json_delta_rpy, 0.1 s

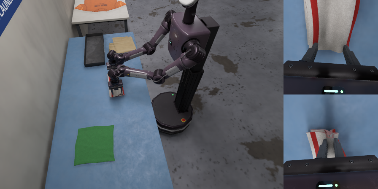R 600 -135 46, 5 -1 -100, -100 -1 -5, 15. L 600 87 46, -1 0 -100, -100 -1 1, 65. Base. Camera 576 941 1105, -13 -59 -80, -98 21 0

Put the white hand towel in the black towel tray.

{"right": {"grip": 0.09}, "left": {"position": {"x": -0.4, "y": -0.6, "z": -3.7}}}
